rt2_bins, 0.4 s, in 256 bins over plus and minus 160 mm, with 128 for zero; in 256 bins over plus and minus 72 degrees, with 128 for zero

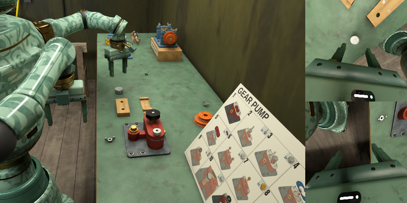R 361 -76 151, 0 1 -100, 89 45 0, 90. L 353 387 112, -1 0 -100, -57 -82 1, 59. Base. Camera 748 -662 607, -18 85 -50, 97 23 4

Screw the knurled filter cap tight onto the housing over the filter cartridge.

0 128 128 128 128 128 128 47 127 129 95 128 128 128 117 128 128 128
